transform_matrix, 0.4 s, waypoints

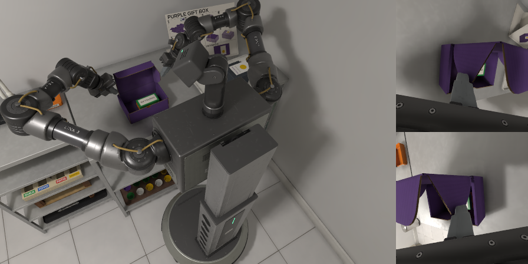R 545 -64 177, 23 49 -84, 8 -87 -49, 0. L 555 185 177, 19 -50 -84, -15 -86 48, 0. Base. Camera -370 346 1091, 47 -33 -82, -54 -84 3
right matrix: 0.970 0.084 0.227 0.545 -0.040 -0.870 0.492 -0.064 0.239 -0.486 -0.840 0.177; gripper: 0.000
left matrix: 0.970 -0.150 0.190 0.555 -0.035 -0.864 -0.503 0.185 0.240 0.482 -0.843 0.177; gripper: 0.000
base: 0.000 0.000 0.000

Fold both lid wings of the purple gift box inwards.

right matrix: 0.971 0.072 0.229 0.542 -0.051 -0.872 0.487 -0.046 0.235 -0.485 -0.843 0.174
left matrix: 0.971 -0.159 0.179 0.551 -0.048 -0.861 -0.507 0.167 0.235 0.483 -0.843 0.175
